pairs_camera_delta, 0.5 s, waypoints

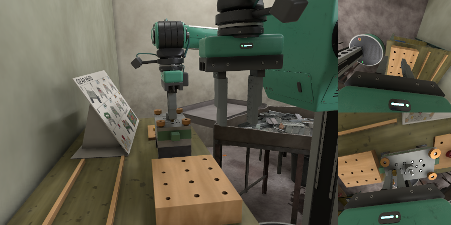R 9 4 639, 3 97 24, -11 -23 97, 12. L 107 6 361, 4 97 24, -99 6 -9, 39. Camera 1141, -4 -97 -24

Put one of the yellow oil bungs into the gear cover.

R: position x=+1 y=+11 z=+2 rotation rx=+0.1 ry=+0.1 rz=+0.0 grip=-12 | L: position x=+0 y=+0 z=+0 rotation rx=-0.2 ry=-0.7 rz=+0.0
